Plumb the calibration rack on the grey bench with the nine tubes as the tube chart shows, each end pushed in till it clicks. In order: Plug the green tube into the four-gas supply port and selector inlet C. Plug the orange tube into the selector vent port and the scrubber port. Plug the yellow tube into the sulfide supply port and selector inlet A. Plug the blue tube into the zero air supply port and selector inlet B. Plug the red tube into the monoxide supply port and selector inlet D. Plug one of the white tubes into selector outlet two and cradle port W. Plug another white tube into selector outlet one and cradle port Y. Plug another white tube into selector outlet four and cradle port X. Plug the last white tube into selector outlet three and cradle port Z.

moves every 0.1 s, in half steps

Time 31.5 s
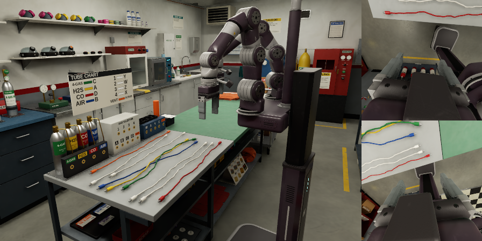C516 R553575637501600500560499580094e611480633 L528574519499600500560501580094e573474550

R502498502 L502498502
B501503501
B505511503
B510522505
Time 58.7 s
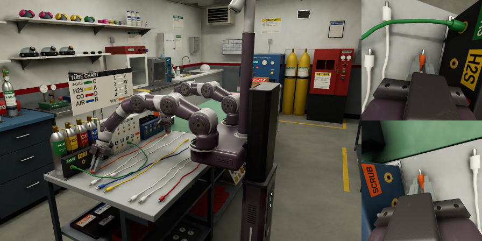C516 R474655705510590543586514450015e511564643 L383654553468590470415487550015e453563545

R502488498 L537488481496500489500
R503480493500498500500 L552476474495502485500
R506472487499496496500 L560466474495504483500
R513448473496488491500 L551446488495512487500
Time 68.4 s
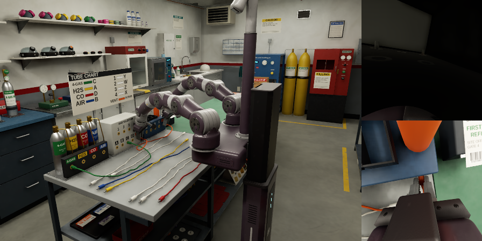C516 R468644715473590535550482585015e520555650 L429644651481588543548470582015e476567575

R494502501500500500500 L494504501500500500500
R494500501502500502500
hold
hold
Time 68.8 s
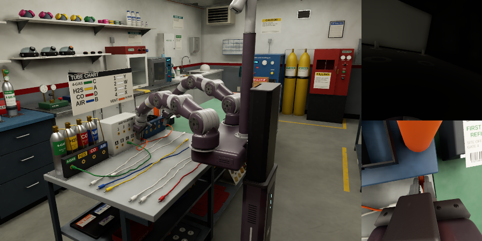C516 R468644715474590535550481585015e521554650 L428644651482589543549470582015e476567574

hold
hold
R498500498500500500500 L498500498500500500500
hold
hold
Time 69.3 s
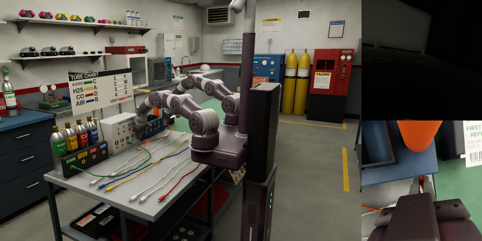C516 R468644715474590535550481585015e521554650 L428644651482589543549470582015e476566574

hold
hold
R500498498 L500498498
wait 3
R502498498 L502498498
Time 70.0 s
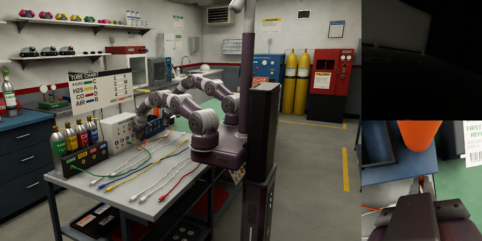C516 R468644715474590535550481585015e521553650 L428644651482589542549470582015e476565574

hold
hold
hold
R502498498500500500510 L502498498500500500510
R502498498500500500508 L502498498500500500508
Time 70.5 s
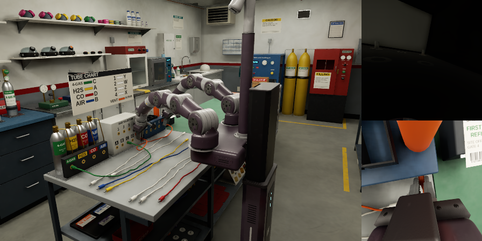C516 R468644715474590535550482585019e521553650 L428644651482589542549471582019e476565574

hold
hold
R501494496 L501496494
R504482489501500504500 L504486487
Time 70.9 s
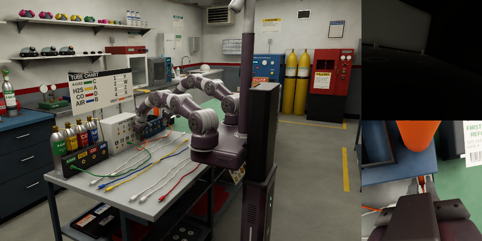C516 R468644715474590535550482585023e521553650 L429644651482589542549471582023e476565574

R511470482501502504500 L508476478500498500500
R523464471496510503500 L511466463498492500500
R530466464492518502500 L511466443494486499500
R531474459486526501500 L504472418483478497500
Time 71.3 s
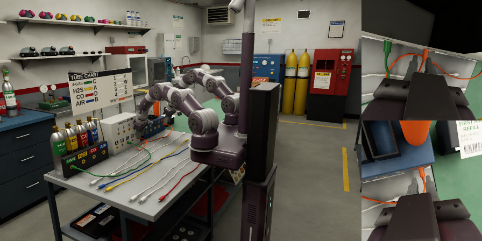C516 R472637710474590535556485582023e524544647 L430639644480589540544472585023e478553571

R530482457482534499500 L498482394475466495500
R532490453480542500500 L491490380471458495500
R535494448480550502500 L488494372471456497500
R538498442484552501500 L489496368475458499500
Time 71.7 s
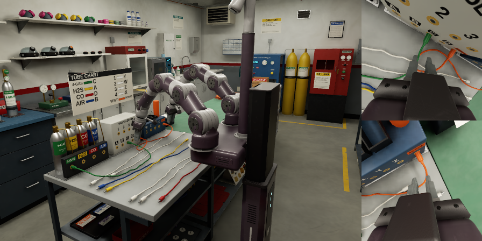C516 R479635701482594529577495563023e525537643 L429636620475595517519487597023e479542565

R541502439488552502500 L488496364480458500500
R538504442494548501500 L487498360482458501500
R533504449498542500500 L486500362486460503500
R531504451500538502500 L486502362489462504500
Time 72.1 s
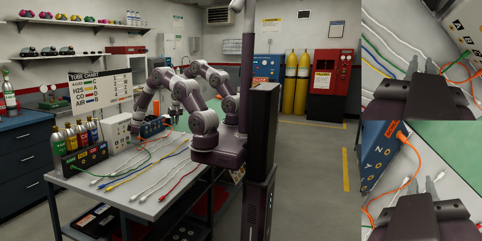C516 R486636690490595529594499533023e526531637 L426636592472596499489498599023e478534556

R532506453502536502500 L486504364491462506500
R534508453504536501500 L486504364493464507500
R533508451504536499500 L486504364493464507500
R533508449506536499500 L486504364495464507500
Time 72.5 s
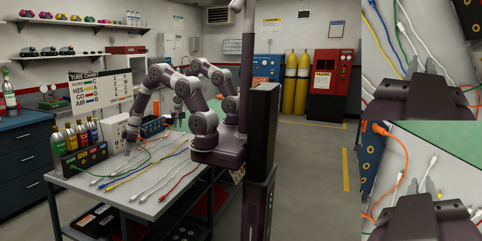C516 R493638680498594534600500508023e527529631 L423638564470595487464501593023e476530545

R535508448506538501500 L484504367495464507500
R537508448506538501500 L486504364495464507500
R535510448506538501500 L486504366493466507500
R532510453506536501500 L487506370494466509500
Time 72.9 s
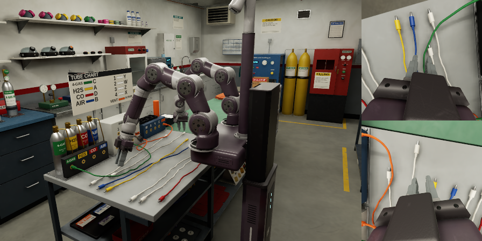C516 R500640669507592538598500481023e528529624 L420639536471593478442501581023e474529533

R529512458506532501500 L486508376496466509500
R524518465504530499500 L486512395495470507500
R519522472502528500500 L484518418494474503500
R511526484502524500500 L485524444496478503500
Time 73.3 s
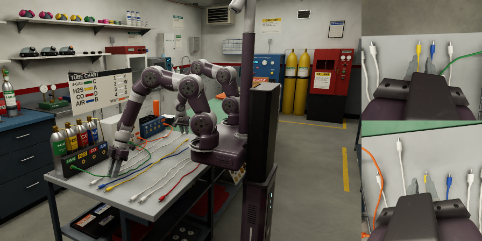C516 R505643662515591539592501461023e526531620 L417642516472591471427500568023e470532523

R506526491500520500500 L485524464498482502500
R503516495 L492514481
hold
hold
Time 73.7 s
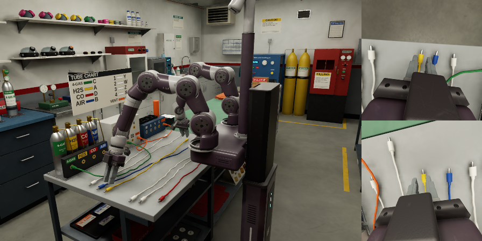C516 R506647660519591537587501451023e524534620 L415646509475591467420500561023e467536521

hold
hold
hold
R502500502 L500498502
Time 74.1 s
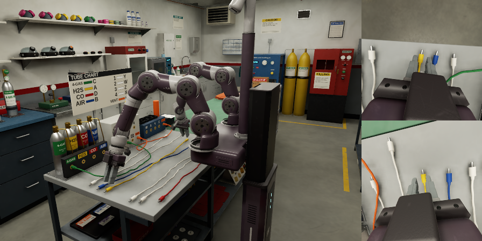C516 R506647660519591537587501451023e524534620 L415646509474591467421500561023e467536521

L500498502
R504498501
hold
hold
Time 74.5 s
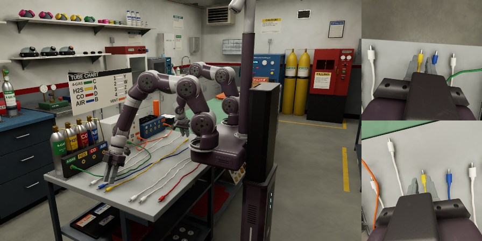C516 R506647660519591537587501451023e524534621 L414646509474591467421500561023e467536521

hold
R506514497500502498500 L504512499
R507528497 L506524497498500500500
R506532497 L504530497
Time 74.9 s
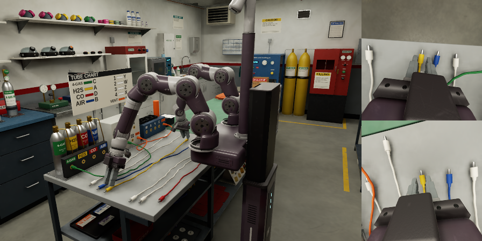C516 R507651660521591537587500450023e523536621 L415649509475591466420500561023e466538522

R504528499 L504528499
R502520500500500500500 L502520500
R502514500 L502512500
R502508500 L502506500
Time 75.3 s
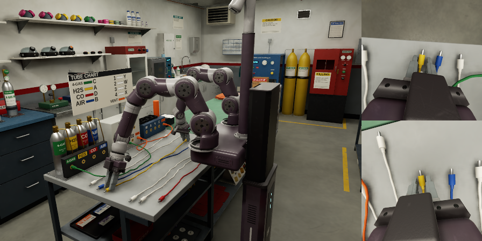C516 R507655660521591537587500450023e521540622 L415653509475591466420500561023e465542522

R502506500 L502504500
L502502500
hold
hold
R502502500500500500477 L502498502500500500477
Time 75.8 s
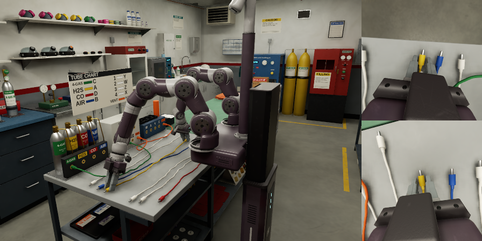C516 R507655660521591537587500450023e521541622 L415654509474591466420500561023e465543522

hold
hold
hold
hold
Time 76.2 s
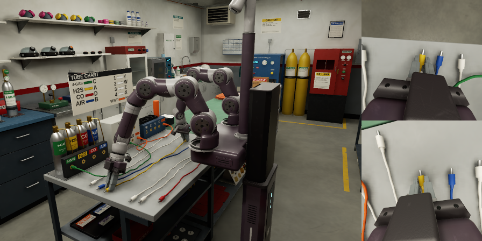C516 R507655660521591537587500450015e521541622 L415654509474591466420500561015e465542522

hold
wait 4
R500484498500498502500 L507480503
R497464493500496502500 L510460508500504500500
R492440481500486502500 L515436515502514500500
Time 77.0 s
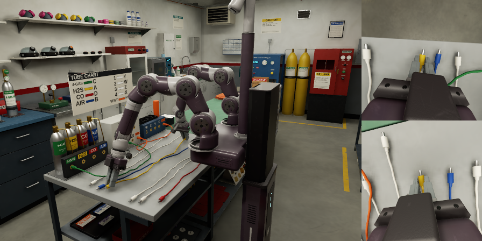C516 R506652659520591537588501452015e523538621 L416651510474591466421500561015e467539522

R486426468498476500500 L515424524502526498500
R465436456496468503500 L502434532501534496500
R441456448494464503500 L485456540501540494500
R411478438493456505500 L471476542500542492500
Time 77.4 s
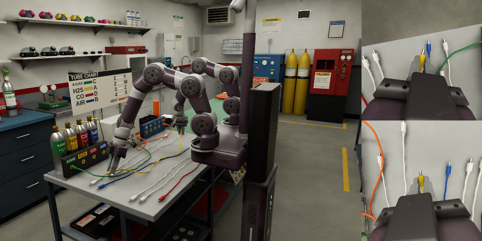C516 R497639649508592539597502475015e526528613 L415637517469592475441502581015e473528523

R391492429489450508500 L469488539501540494500
R381500421488446511500 L467492539501542494500
R385500420488448511500 L467492539501544494500
R385500420488448512500 L464494544501546494500
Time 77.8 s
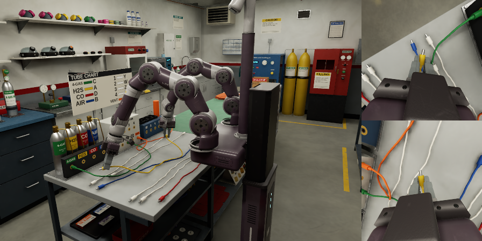C516 R472639634489594532599507512015e520528606 L408635526467593485469504595015e469527524

R385502420488446512500 L462496544501546494500
R383502421488446511500 L462496544502548491500
R382500419488446511500 L462496544502548491500
R384500416488446512500 L462498544501546494500
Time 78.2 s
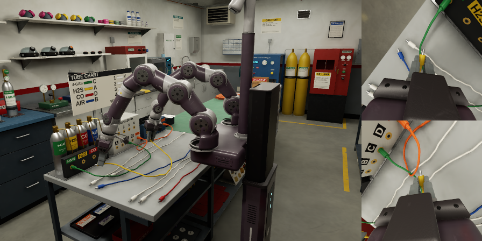C516 R448640617474595517587516547015e511532601 L399635535470595496502505600015e463529526

R389500420488448512500 L462500544502544498500
R397504432490452514500 L465502539502538500500
R407506449494458513500 L468504535502532502500
R425510468499468515500 L468506533503530504500
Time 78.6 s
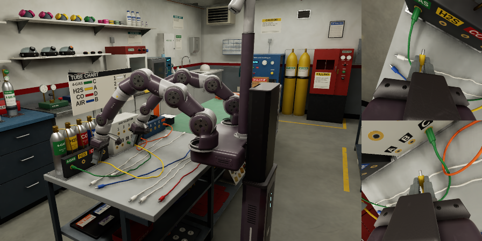C516 R426641605463593502566524571015e502541599 L391636543470595505528504596015e459534527

R440512483503476514500 L468510533505528507500
R446516496505480513500 L464514533506526511500
R449518502507482513500 L462516534507524513500
R452518507509486513500 L463518532507520513500
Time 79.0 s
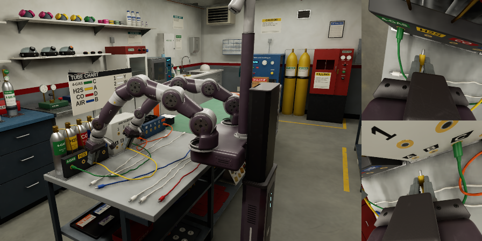C516 R415645604456590500553526581015e497550599 L382640550466593514545503589015e455541528

R461516510509490513500 L470516524507516513500
R479510506504494509500 L484508513
hold
hold
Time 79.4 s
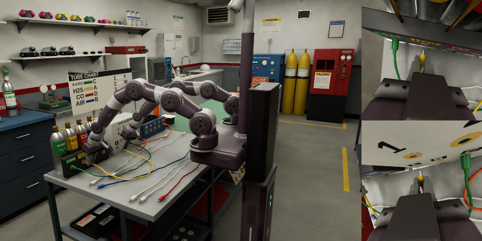C516 R410647605451587501549527583015e495555599 L379642553462591518550503587015e453545529

R504496499500500500500
R502498500
hold
R502498502 L502498502
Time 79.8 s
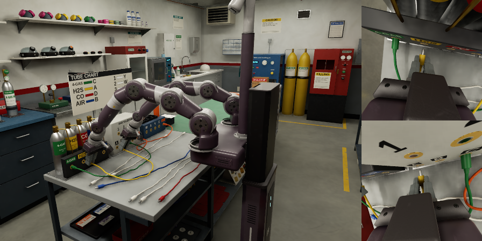C516 R410647605451587501549527583015e495555599 L379642553462591518550503587015e453545529

R501496504 L498498502
R497496507 L495498505
R496496509 L493498505
R496498509 L493498505
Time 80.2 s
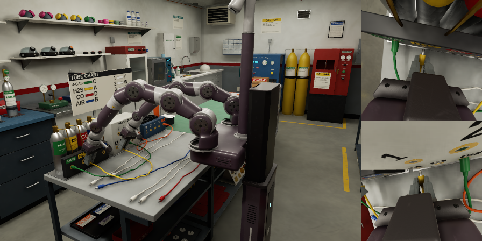C516 R409647606451587501549527583015e495556600 L378642554463591518550503587015e452546529

R495498507 L495498505
R495498505 L495496505
R495496505 L495496505
R495496505 L495498505
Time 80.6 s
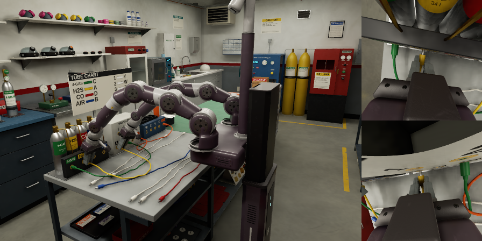C516 R408647607452587501549526583015e494558600 L376642555463591518550503587015e451547530

R493498505 L493498505
R491498506 L491498508
R489498508 L489498508
R487498509 L488498511
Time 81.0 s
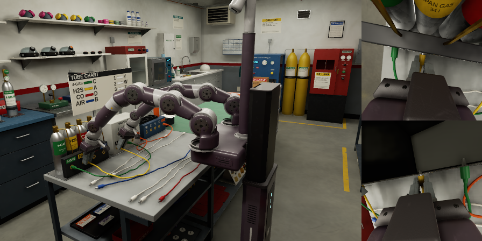C516 R406647608452588501549526583015e493560601 L374642555463591518550503587015e451549530

R487498509 L488498511
R484498511 L486498511
R482498512 L482498512
R480498512 L480498514
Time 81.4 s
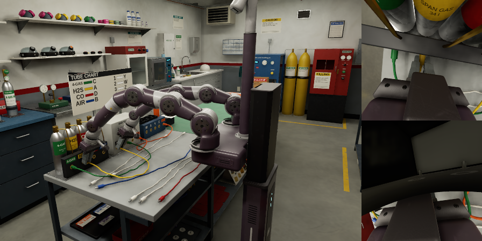C516 R405647608453588500549526583015e493563602 L373642556464592518550503587015e450552531

R482498512 L478498514
R482498512 L482498512
hold
L484498511
